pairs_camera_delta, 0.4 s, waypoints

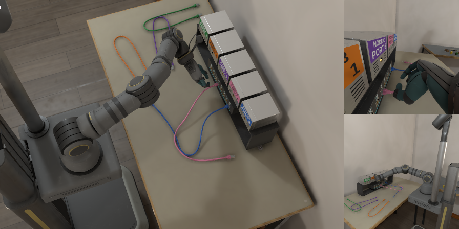R 139 -127 1687, 64 37 67, 7 85 -53, 6, tips 14 26 90, 14 54 93, 6 37 58. Base. Camera 2351, 2 -45 -89

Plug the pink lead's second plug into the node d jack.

position x=-10 y=-2 z=-13 rotation rx=-0.1 ry=+0.0 rz=+0.3 grip=-1 thumb thumb_x=+1 thumb_y=+0 thumb_z=+0 index index_x=+0 index_y=+0 index_z=+0 middle middle_x=+0 middle_y=+0 middle_z=+4 | base forward=+0 left=+0 turn_left=+0.0
